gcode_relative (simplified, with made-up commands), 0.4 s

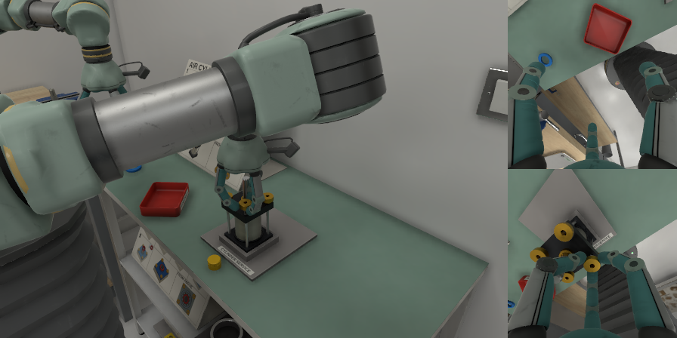R 478 -127 142, 0 0 -100, -95 -30 0, 21, tips 0 -19 146, 16 9 146, -16 9 147. L 411 254 223, 0 0 -100, 0 -100 0, 142, tips 0 82 147, 71 -41 147, -71 -41 147. Base. Camera 81 -571 566, 60 63 -50, 71 -70 -3

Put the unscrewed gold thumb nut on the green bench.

T1 G91 G1 X-20.2 Y-33.3 Z-16.5 A-0.2 B0.0 C-1.7 S5.9
T2 G91 G1 X-0.1 Y0.3 Z-0.1
